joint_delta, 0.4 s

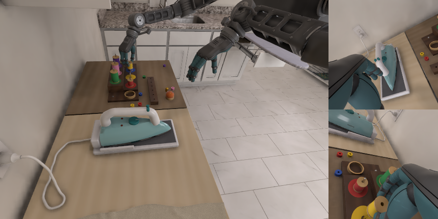R joints 26 55 -34 87 74 -52 -24, 573 -363 122, 0 0 -100, 82 57 0, 24, tips 15 26 124, 24 66 125, 6 64 125, -10 43 56. L joints 78 39 -94 136 38 -93 96, 395 60 255, 0 0 -100, -100 0 0, 96, tips 15 12 123, 21 -106 124, 4 -106 125, -13 -107 122. Torso joints 550. Base. Camera 778 494 567, -34 -65 -68, -91 42 6

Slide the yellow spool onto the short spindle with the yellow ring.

R497498501493507503490485t502513497i499494499m500495498r500500500 B500500500
